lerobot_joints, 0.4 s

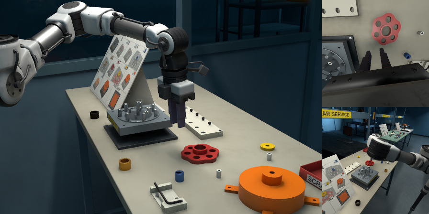R joints -51 108 90 116 -102 -81 -74, 684 -60 100, 6 2 -100, 17 -99 -1, 26. Torso joints 623. Base. Camera 266 -966 490, 36 87 -33, 92 -39 -3
{"j1.pos": -50.9, "j2.pos": 107.9, "j3.pos": 90.3, "j4.pos": 116.2, "j5.pos": -102.4, "j6.pos": -81.4, "j7.pos": -74.2, "grip.pos": 23, "t1.pos": 622.6, "forward.pos": 0.0, "left.pos": 0.0, "turn_left.pos": 0.0}

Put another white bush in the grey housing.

{"j1.pos": -34.1, "j2.pos": 105.2, "j3.pos": 94.9, "j4.pos": 105.9, "j5.pos": -102.3, "j6.pos": -81.5, "j7.pos": -79.8, "grip.pos": 23, "t1.pos": 622.7, "forward.pos": -0.2, "left.pos": -0.1, "turn_left.pos": 0.0}
